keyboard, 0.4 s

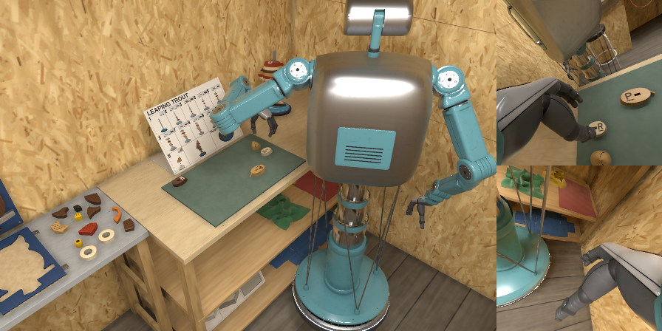R 669 1313 1286, -9 96 -26, -14 25 96, 96, tips 15 -12 123, 21 106 124, 4 106 125. L 16 969 1503, -3 100 -8, -94 0 35, 57, tips 15 -11 124, 22 -83 126, 4 -82 125. Base. Camera 1950, -3 61 79, 100 5 0

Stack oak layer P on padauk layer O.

L> a2 f48 s70 i1 e18
